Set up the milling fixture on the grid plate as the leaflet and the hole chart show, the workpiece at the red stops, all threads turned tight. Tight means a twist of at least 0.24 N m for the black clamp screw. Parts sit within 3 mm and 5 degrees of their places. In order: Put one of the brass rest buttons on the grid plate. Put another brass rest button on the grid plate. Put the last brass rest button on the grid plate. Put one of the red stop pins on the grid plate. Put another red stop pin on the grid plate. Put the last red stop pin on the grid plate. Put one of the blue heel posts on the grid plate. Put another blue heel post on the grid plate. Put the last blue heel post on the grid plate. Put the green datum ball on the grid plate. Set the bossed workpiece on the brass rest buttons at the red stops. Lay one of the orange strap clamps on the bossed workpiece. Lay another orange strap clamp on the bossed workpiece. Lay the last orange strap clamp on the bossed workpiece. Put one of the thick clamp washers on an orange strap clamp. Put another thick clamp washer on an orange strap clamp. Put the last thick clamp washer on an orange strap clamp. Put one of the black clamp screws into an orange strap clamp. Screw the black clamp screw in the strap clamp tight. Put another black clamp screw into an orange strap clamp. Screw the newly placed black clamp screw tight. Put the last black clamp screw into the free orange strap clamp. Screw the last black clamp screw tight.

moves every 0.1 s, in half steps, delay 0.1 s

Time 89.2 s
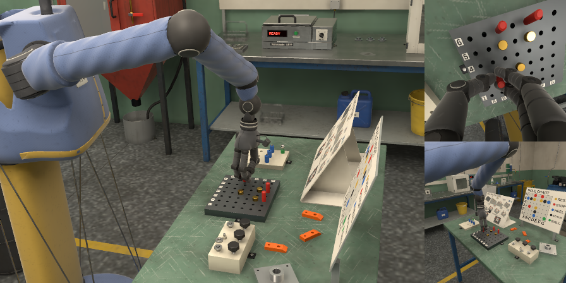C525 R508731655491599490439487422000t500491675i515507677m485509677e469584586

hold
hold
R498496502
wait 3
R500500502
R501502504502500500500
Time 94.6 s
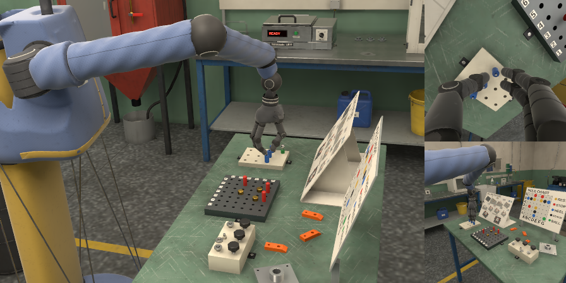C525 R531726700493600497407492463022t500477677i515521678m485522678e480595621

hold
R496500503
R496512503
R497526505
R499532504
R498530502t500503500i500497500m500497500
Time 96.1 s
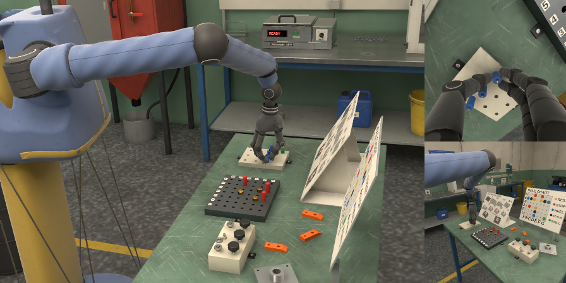C525 R531735701493600497407492463011t500483677i515516678m485516678e481601622

Rt500499500i500501500m500495500
Rt500503498i500499499m500499499
Rt500506497i500496498m500498498
Rm500498498
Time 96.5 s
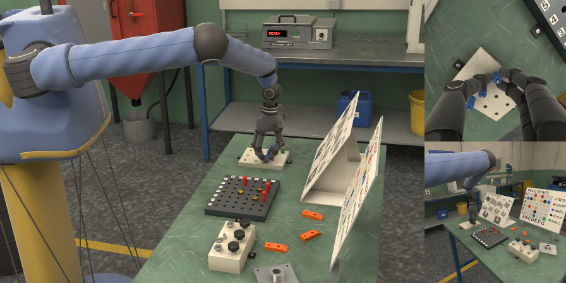C525 R531735701493600497407492463008t500484677i515515678m485513679e481601622

Rm500497499
Rm500496499
hold
hold
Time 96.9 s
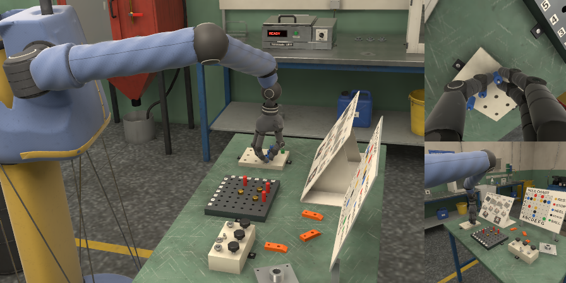C525 R531735701493600497407492463006t500486676i515515677m485513678e481601622

hold
hold
R498498500
hold
hold
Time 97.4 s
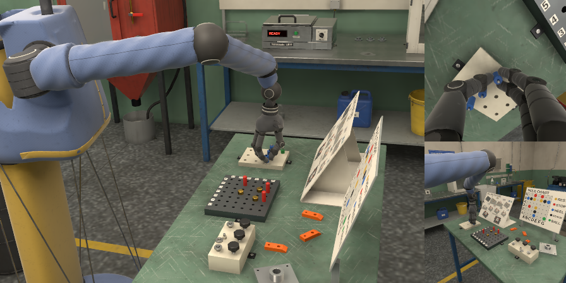C525 R531735701493600497407492463006t500486676i515514677m485513678e481601622

R498488500498502500500
R498478500e500488510
R498470502e499484508
R496468499e498484502
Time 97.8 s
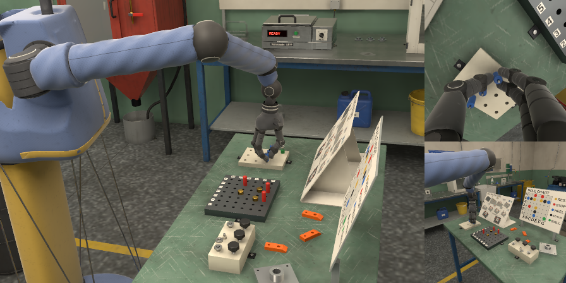C525 R531733700493600496407492464006t500486676i515514677m485513678e481599622

R494460487
R493452471
R489458443t500506498i500496499m500495498
R483476420i500495499
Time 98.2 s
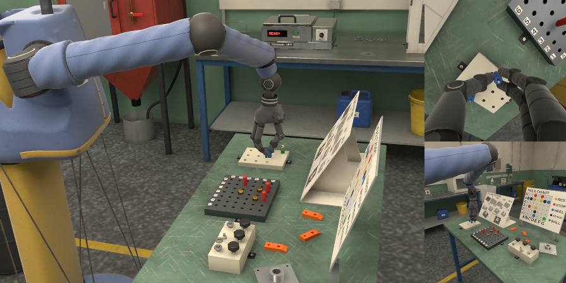C525 R530724695493600496407492464006t500486676i515514677m485513678e480593617

R483490408t500507498m500494498
R483494408e480490424
R483496408i500495498e478490427
R481498410t500507497e476492427
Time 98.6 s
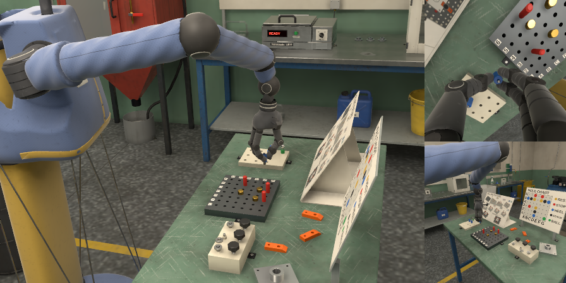C525 R527722675493600496407492464005t500486676i515514678m485513678e475589600

R483506418
R487514431
R491520459
R495522485
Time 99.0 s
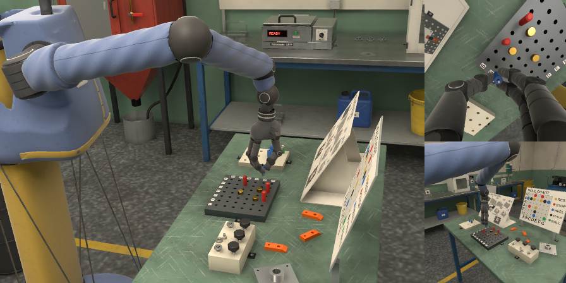C525 R524725658493600497407492464005t500486676i515514678m485513678e470588585

R498514500
R499504504
R498498502500500500500
hold
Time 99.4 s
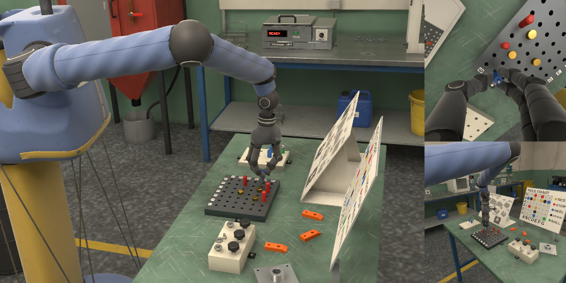C525 R524728657493600496407492464005t500486676i515514678m485513678e470590584

hold
hold
hold
hold
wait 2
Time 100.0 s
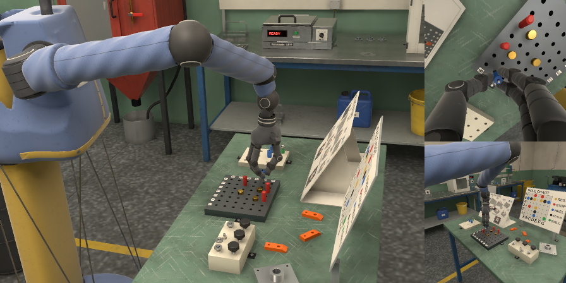C525 R524728657492600496407492464005t500486676i515514678m485513678e470590583

R499500504
R501504506
R501508504498500502500
R501508504
R499506504
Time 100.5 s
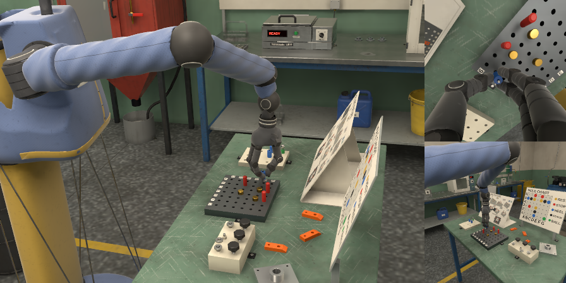C525 R524730657491600496407491464005t500486676i515514678m485513678e471591585

R498506502
R498506502498500502500
R496496503500500500500
hold
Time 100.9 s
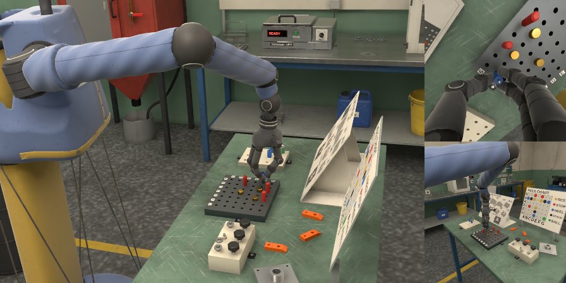C525 R524731658491599496407490464004t500487676i515514678m485513678e472593586

hold
hold
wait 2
R498492502498500500500
R498488502
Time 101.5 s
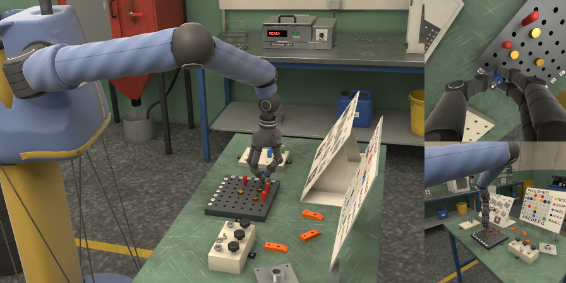C525 R524730657491600496407490464004t500487676i515514678m485513678e471592586

R498490502
hold
hold
hold
hold
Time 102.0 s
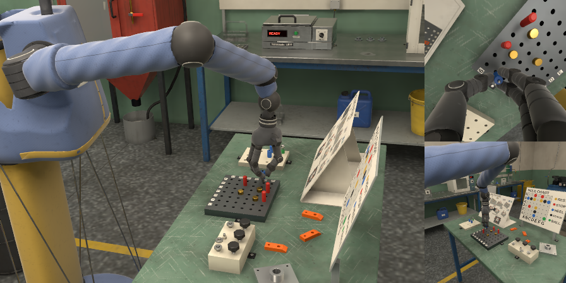C525 R524729657491599495407490464004t500487676i515514678m485513678e471592586

R498496502
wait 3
R498500502
R500504500500500502500
R500506500
R500508502
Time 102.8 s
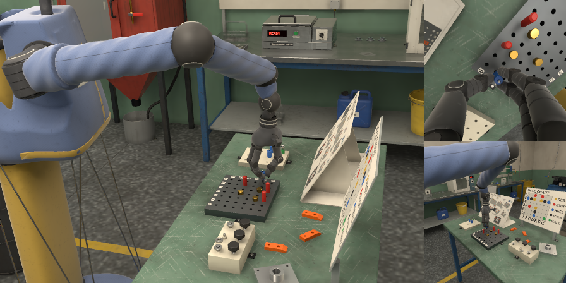C525 R524730657490599495407489464004t500487676i515514678m485513678e471592586

R500508502498500500500
R498508502
R498508502500500502500
R498510500500500502500
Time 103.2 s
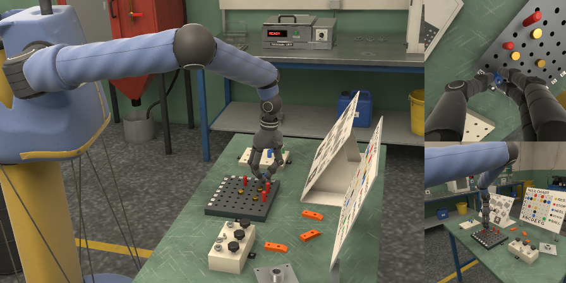C525 R525732657490599495407489464004t500487676i515514678m485513678e472594587

R498508500
hold
hold
Rm500495498
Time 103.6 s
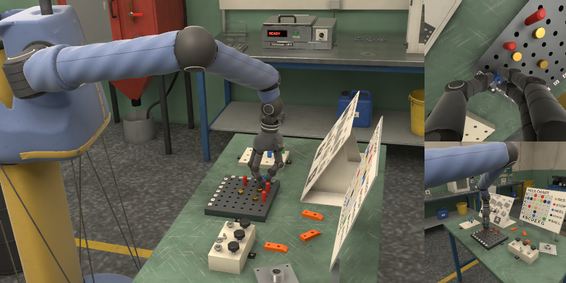C525 R525734657489599495407488464004t500487676i515514678m485513678e473595587

Rt500503499i500498499m500498499
Rt500496500i500502500m500503500
Rt500492500i500506500m500506500
Rt500492500m500507500
Ri500505501m500506500
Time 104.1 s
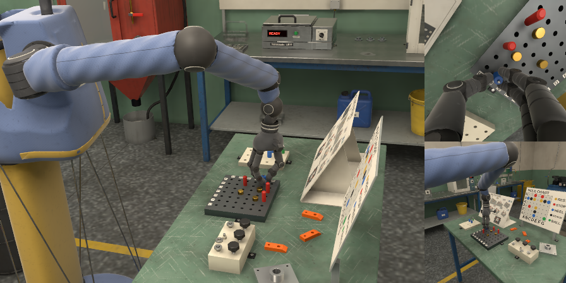C525 R525734657489599495407488464011t500483676i515516678m485516678e473595587

R498494502i500502500m500502500
R498486502
R498474502t500500501
R499462504500502500500
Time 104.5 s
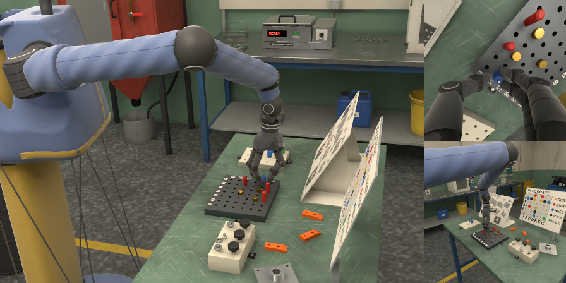C525 R525732657489599495407488464020t500478676i515520678m485521678e472594587

R500454512500504500500t500499500i500501500m500501500
R506450538500510498500t500499500
R511452565500516498500
R514470589500520500500e521498566
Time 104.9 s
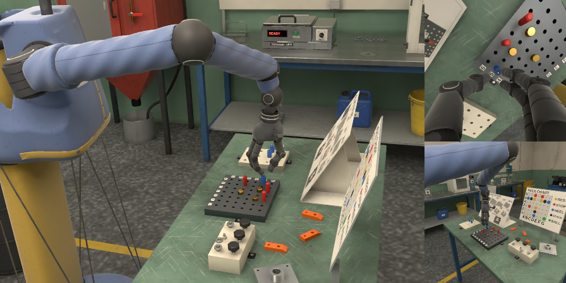C525 R525724660490599496406489468021t500477677i515521678m485521678e472590588

R517488605500522498500
R520498608500524498500
R517500607502524498500
R517500605501524496500
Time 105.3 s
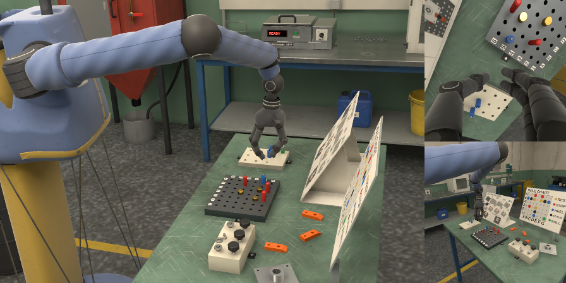C525 R529721681490599497402489484022t500477677i515521678m485521678e477591603

R517500605499522496500
R516504599499520496500
R514512587499516496500
R507524556502510498500
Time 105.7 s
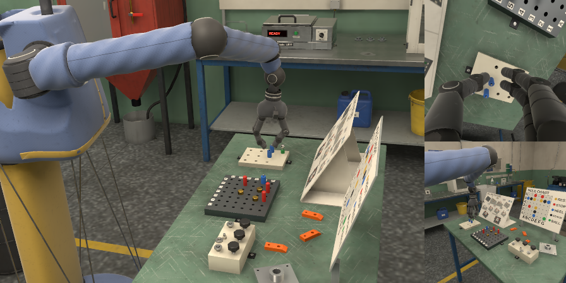C525 R534721703491600499400491501022t500477677i515521678m485521678e481597621

R502528524502504498500e504520524
R501516504e502510510
hold
hold
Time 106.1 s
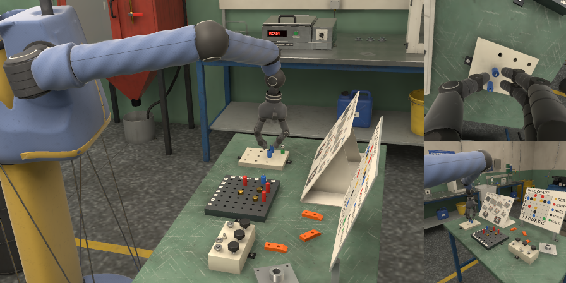C525 R535727711492600499400492506022t500477677i515521678m485521678e482601628

hold
hold
hold
hold
R498514502500502500500
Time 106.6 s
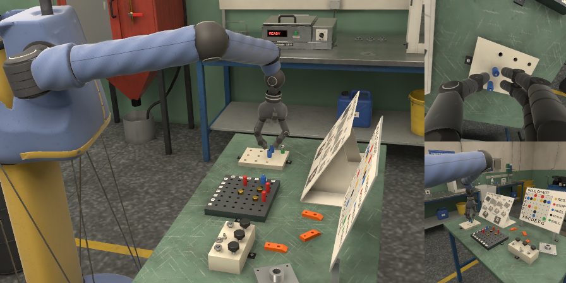C525 R535726711492600500400492505022t500477677i515521678m485521678e482601628

R496528503
R496532503498502500500
R498528502t500503500i500497500m500497500
R498522502t500503499i500499500m500498500
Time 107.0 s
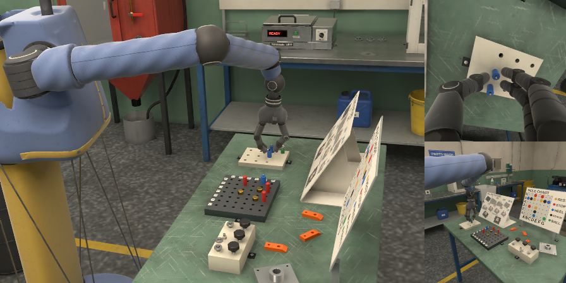C525 R535732711492600499401492507022t500477677i515521678m485521678e482604629

R498516500t500502500i500498500m500498500
Rt500503499m500498499
Rt500500501m500499500
Rt500502500i500499500m500498500
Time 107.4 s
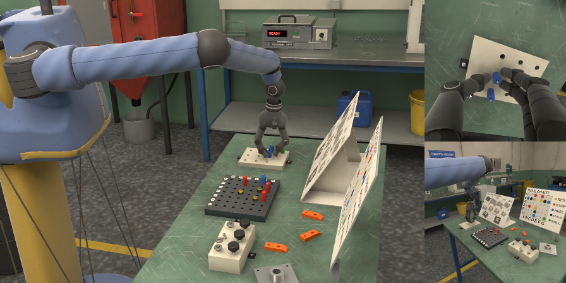C525 R535736711492600499401492507017t500480676i515519678m485519678e482607629

Rt500502500i500498500
Rt500505500i500496500m500496500
Rt500505500i500496500m500496500
Rt500505500i500496500m500496500
Rt500499500i500496500m500499500
